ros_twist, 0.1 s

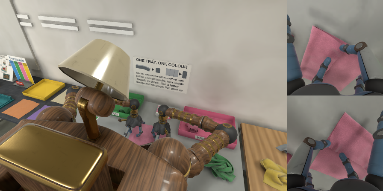R 589 -102 851, -10 0 -99, 13 99 -1, 46, tips 0 -33 179, 146 0 158, 0 33 179, -145 0 158. L 577 116 854, -11 0 -99, 25 97 -2, 45, tips 0 33 179, 145 0 158, 0 -32 179, -141 0 162. Base. Camera -243 -282 1908, 75 29 -60, 35 -94 -1

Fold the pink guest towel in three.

right_twist: {linear: {x: 0.009, y: -0.006, z: 0.014}, angular: {x: 0.00, y: 0.00, z: 0.00}}
right_gripper: {position: 0.044}
right_thumb: {thumb_x: 0.000, thumb_y: 0.000, thumb_z: 0.000}
right_index: {index_x: 0.000, index_y: 0.000, index_z: 0.000}
right_middle: {middle_x: 0.000, middle_y: 0.000, middle_z: 0.000}
right_ring: {ring_x: 0.000, ring_y: 0.000, ring_z: 0.000}
left_twist: {linear: {x: 0.003, y: 0.006, z: 0.026}, angular: {x: 0.02, y: -0.12, z: 0.00}}
left_gripper: {position: 0.044}
left_thumb: {thumb_x: 0.000, thumb_y: 0.000, thumb_z: 0.000}
left_index: {index_x: 0.000, index_y: 0.000, index_z: 0.000}
left_middle: {middle_x: 0.000, middle_y: 0.000, middle_z: 0.000}
left_ring: {ring_x: 0.000, ring_y: 0.000, ring_z: 0.000}
cmd_vel: {linear: {x: 0.000, y: 0.000}, angular: {z: 0.00}}
